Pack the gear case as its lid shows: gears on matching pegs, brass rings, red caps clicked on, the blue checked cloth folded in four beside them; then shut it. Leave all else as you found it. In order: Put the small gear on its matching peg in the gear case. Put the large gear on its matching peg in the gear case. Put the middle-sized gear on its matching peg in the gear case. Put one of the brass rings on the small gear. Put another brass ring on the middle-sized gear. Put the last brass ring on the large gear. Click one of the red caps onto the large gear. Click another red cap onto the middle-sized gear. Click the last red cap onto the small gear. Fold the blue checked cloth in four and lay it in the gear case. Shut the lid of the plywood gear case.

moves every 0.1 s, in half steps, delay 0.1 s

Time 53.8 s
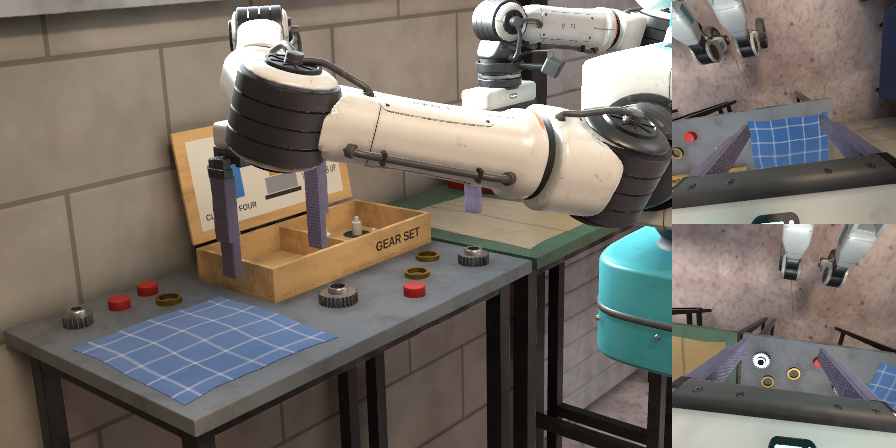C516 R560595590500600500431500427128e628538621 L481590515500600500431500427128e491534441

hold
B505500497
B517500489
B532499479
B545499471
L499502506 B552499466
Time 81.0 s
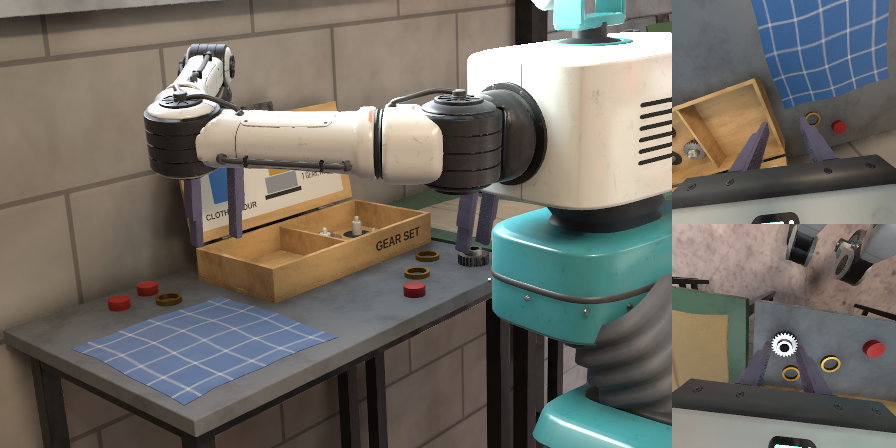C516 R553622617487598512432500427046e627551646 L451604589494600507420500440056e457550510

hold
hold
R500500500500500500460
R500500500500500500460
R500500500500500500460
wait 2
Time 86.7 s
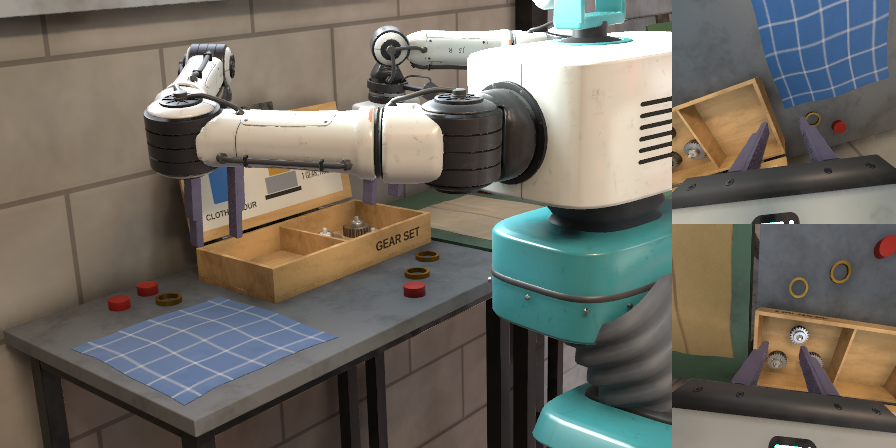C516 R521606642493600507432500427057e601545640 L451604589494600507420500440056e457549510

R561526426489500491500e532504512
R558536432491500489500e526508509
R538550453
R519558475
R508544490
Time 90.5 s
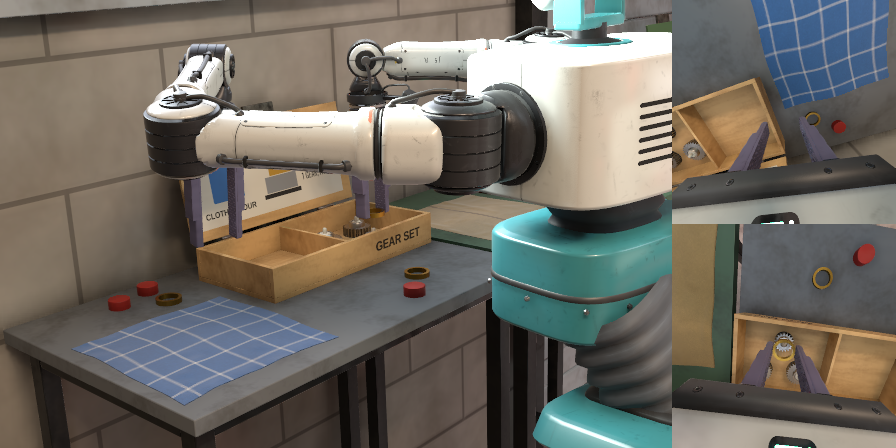C516 R513611639500600500432500427040e587547633 L451604589494600507420500440056e457550510

hold
R500502500
hold
hold
R500516500
R500530500
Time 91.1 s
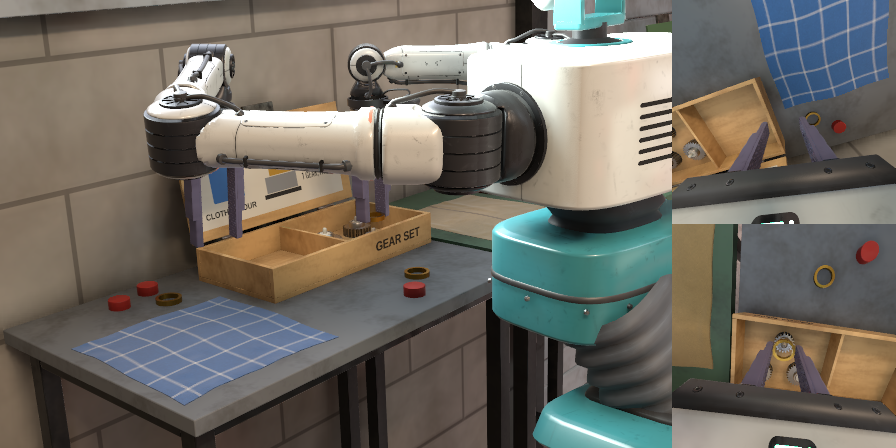C516 R513612639500600500432500427040e587548633 L451604589494600507420500440056e457550510

R500530500
R500522500
R500518500
R500518500500500500512
R500512500
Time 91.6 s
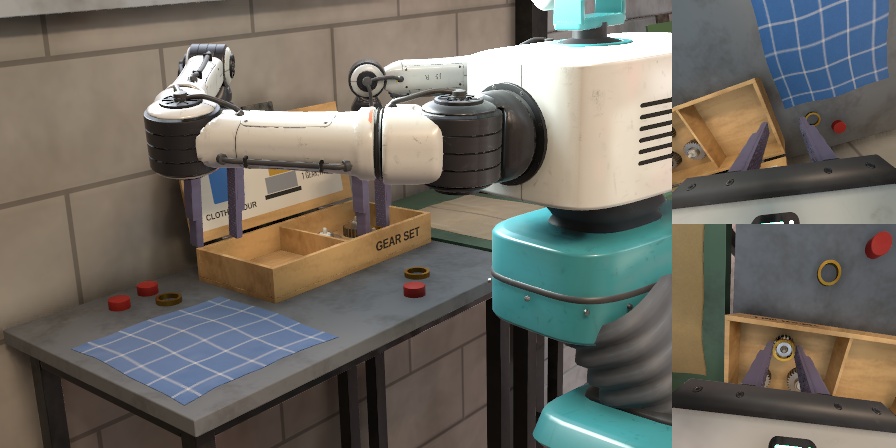C516 R513619639500600500432500427040e587552633 L451604589494600507420500440056e457550510

R499506498
hold
R500500500
hold
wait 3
R500480500
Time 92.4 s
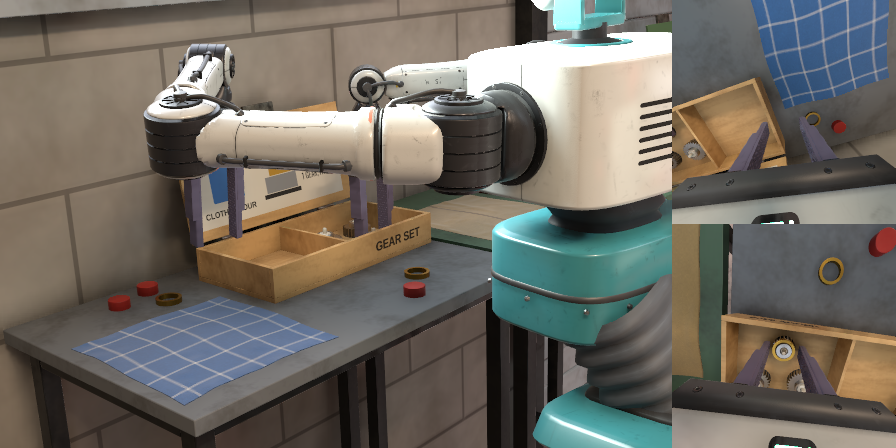C516 R513621638500600500432500427052e587552633 L451604589494600507420500440056e457550510

R500456500
R502430496
R506422487501500502505
R517456457505506504500
R532502428507512507500
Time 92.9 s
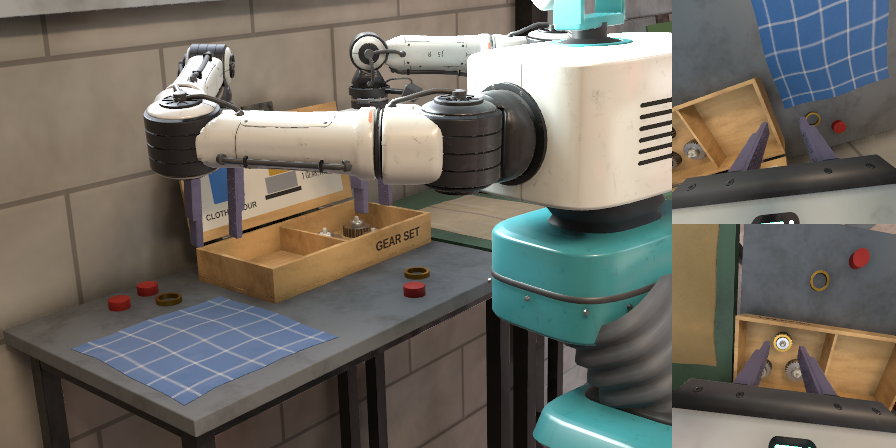C516 R515606632498600503429501429057e590544634 L451604589494600507420500440056e457550510

R539526418508512509500
R540532416507512507500
R540534413507512507500
R538534417507512507500
R533536430506510506500e497504499
